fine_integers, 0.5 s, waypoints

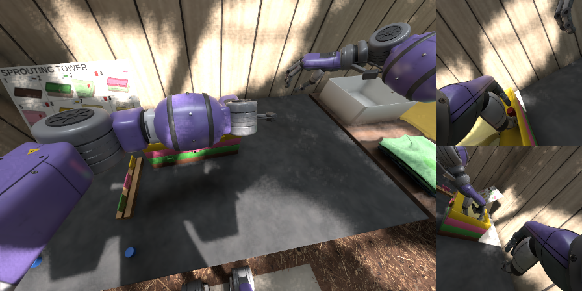R 596 -380 207, 29 23 -93, 53 77 36, 20, tips 15 29 124, 20 64 125, 4 64 125, -12 65 121. L 570 -150 126, 36 -10 -93, -93 -3 -36, 15, tips 15 -26 124, 15 -69 125, 7 -43 74, -10 -40 66. Base. Camera 169 -16 480, 61 -13 -78, -21 -98 0
59574,-38018,20741,8909,27517,4619,2024,1497,2896,12439,2047,6403,12527,357,6436,12481,-1220,6481,12144,56989,-15001,12592,-20703,20570,-4918,1492,1538,-2622,12447,1510,-6918,12523,658,-4310,7413,-1006,-4030,6597,0,0,0

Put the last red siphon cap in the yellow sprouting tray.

59588,-38017,20739,8909,27518,4619,2056,1501,2936,12392,2045,6409,12526,359,6442,12478,-1219,6499,12149,56995,-14866,14569,-20526,20787,-4723,1928,1502,-2313,12401,1511,-6926,12573,654,-4322,7438,-984,-3980,6546,-3,16,1
